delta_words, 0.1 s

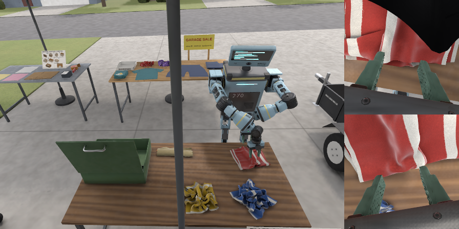R 570 1169 1136, 3 99 -16, 99 0 13, 54. L 562 1173 1297, 0 97 -22, -100 0 4, 52. Base. Camera 1265, -3 56 83, 100 5 0

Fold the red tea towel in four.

R left 8 away 5 tipnear 1 ccw 8 tipright 1 open 40 L right 7 near 7 cw 7 open 40
